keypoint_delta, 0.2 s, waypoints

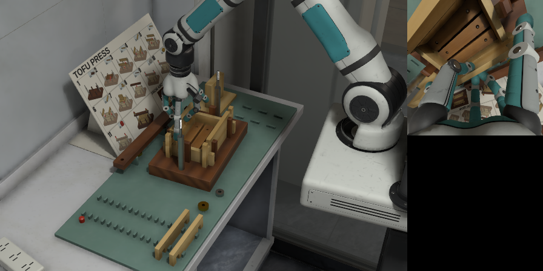R -61 1065 1474, 1 100 1, -91 0 41, 11, tips 0 -15 146, 100 -32 140, 7 11 147, -7 11 146, -100 -32 140. Base. Camera 1960, 0 61 79, 100 0 0

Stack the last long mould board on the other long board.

R500501500505499497496499501t500499499i500500500m502501499r499501499l499500500 B500500500
